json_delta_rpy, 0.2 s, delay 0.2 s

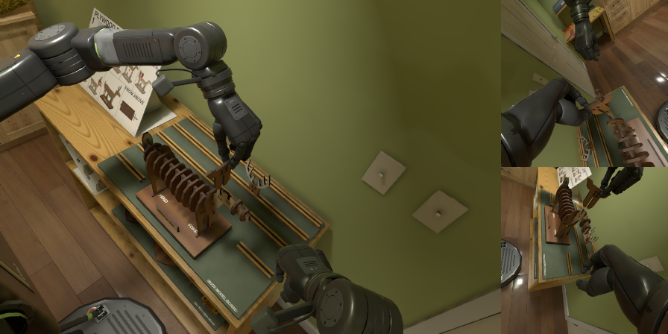R 375 -352 1155, 0 0 -100, 58 82 0, 5, tips 15 32 125, 16 61 125, 6 44 74, -10 41 66, -21 39 60. L 453 -123 1235, -3 -1 -100, -7 100 -1, 0, tips 15 -38 125, 17 -54 126, 7 -45 65, -10 -42 57, -22 -41 52. Base. Camera 145 -382 1703, 54 36 -76, 68 -72 14

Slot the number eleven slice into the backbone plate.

{"left": {"position": {"x": 0.8, "y": 0.2, "z": -6.7}}}
